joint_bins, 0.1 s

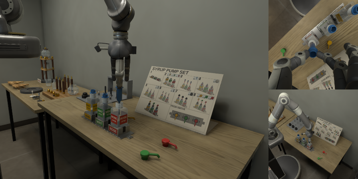R joints 5 31 -30 124 23 39 -130, 441 -213 231, 2 4 -100, 50 87 5, 17, tips 0 -22 175, 30 96 176, 0 18 177, -30 95 176. Torso joints 924. Base. Camera 88 -882 381, 52 82 -23, 85 -53 3

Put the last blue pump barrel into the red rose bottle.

132 133 132 127 133 123 126 3 128 128 128 128 128 128 128 128 128 128 128 128 128 128 128 128
